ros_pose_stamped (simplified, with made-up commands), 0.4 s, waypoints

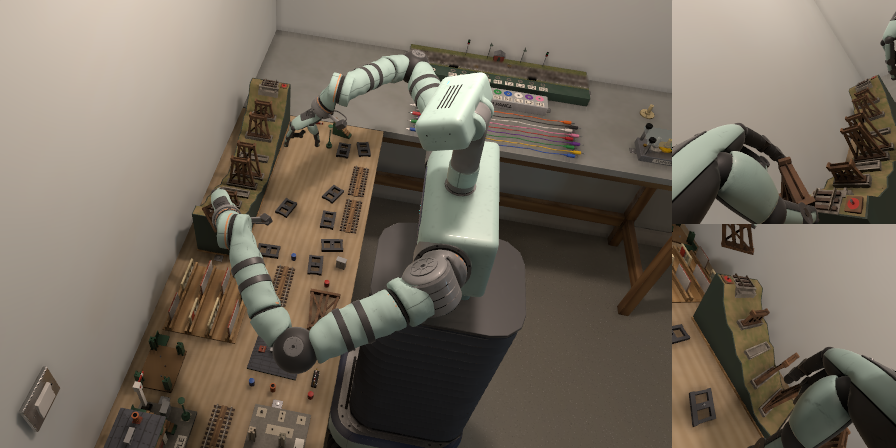R 429 -262 231, 0 -1 -100, 97 26 0, 49, tips 13 -3 104, 12 82 105, 5 36 62. L 556 34 260, 13 -47 -87, -64 63 -44, 32, tips 14 -10 105, 14 -70 105, 6 -38 52. Base. Camera 188 978 1394, 6 -64 -76, -98 -18 7
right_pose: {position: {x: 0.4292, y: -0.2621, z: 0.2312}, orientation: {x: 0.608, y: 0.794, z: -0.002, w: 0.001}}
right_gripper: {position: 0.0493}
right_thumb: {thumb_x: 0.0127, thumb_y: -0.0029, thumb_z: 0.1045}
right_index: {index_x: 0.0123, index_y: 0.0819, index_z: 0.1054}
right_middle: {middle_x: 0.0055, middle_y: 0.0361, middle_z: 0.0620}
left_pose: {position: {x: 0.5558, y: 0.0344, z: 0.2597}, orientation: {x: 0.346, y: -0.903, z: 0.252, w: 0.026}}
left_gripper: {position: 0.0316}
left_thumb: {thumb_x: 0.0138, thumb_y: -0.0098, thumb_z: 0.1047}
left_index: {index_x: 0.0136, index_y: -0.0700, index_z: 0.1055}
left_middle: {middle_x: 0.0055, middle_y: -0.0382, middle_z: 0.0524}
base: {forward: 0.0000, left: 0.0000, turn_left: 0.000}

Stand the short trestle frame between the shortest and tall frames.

right_pose: {position: {x: 0.4293, y: -0.2623, z: 0.2311}, orientation: {x: 0.608, y: 0.794, z: -0.002, w: 0.001}}
right_thumb: {thumb_x: 0.0124, thumb_y: -0.0035, thumb_z: 0.1045}
right_index: {index_x: 0.0125, index_y: 0.0821, index_z: 0.1052}
right_middle: {middle_x: 0.0055, middle_y: 0.0362, middle_z: 0.0621}
left_pose: {position: {x: 0.5794, y: -0.0673, z: 0.2736}, orientation: {x: 0.514, y: -0.800, z: 0.271, w: 0.148}}
left_gripper: {position: 0.0161}
left_thumb: {thumb_x: 0.0161, thumb_y: -0.0380, thumb_z: 0.0986}
left_index: {index_x: 0.0157, index_y: -0.0413, index_z: 0.0993}
left_middle: {middle_x: 0.0055, middle_y: -0.0382, middle_z: 0.0523}
base: {forward: 0.0000, left: -0.0001, turn_left: 0.000}
